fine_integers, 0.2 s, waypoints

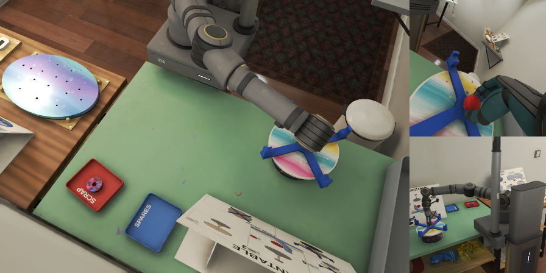R 279 478 123, 0 0 -100, -94 35 0, 28, tips 14 19 104, 18 60 105, 4 58 105. Base. Camera 759 361 851, -44 -18 -88, -42 91 3
27913,47754,12305,17974,-25765,94,2786,1368,1851,10437,1829,5989,10506,361,5804,10532,0,0,0

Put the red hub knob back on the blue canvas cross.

27951,47731,11972,17975,-25769,94,1355,1541,3869,9848,1748,4617,10130,323,5066,10228,38,-90,-6
